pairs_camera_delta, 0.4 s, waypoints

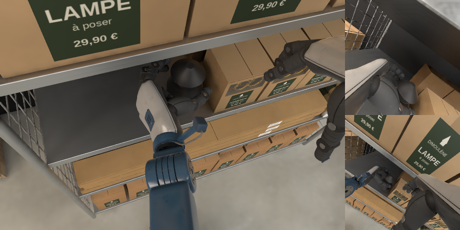R 218 -9 495, -10 46 88, -34 -85 40, 136, tips 21 -15 175, 30 148 177, 6 149 178, -18 150 173, -40 147 146. L 30 -91 715, 51 -50 70, 81 56 -20, 105, tips 21 -4 177, 34 -131 178, 9 -129 178, -14 -57 93, -30 -55 84. Camera 1747, 10 -45 -89

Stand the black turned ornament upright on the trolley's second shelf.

R: position x=+0 y=+1 z=-1 rotation rx=+0.1 ry=+0.0 rz=+0.0 | L: position x=-40 y=+51 z=-37 rotation rx=-1.5 ry=-0.6 rz=+0.6 grip=+6 thumb thumb_x=+0 thumb_y=+3 thumb_z=+0 index index_x=-1 index_y=-1 index_z=+0 middle middle_x=+0 middle_y=-3 middle_z=+0 little little_x=+0 little_y=+0 little_z=+1
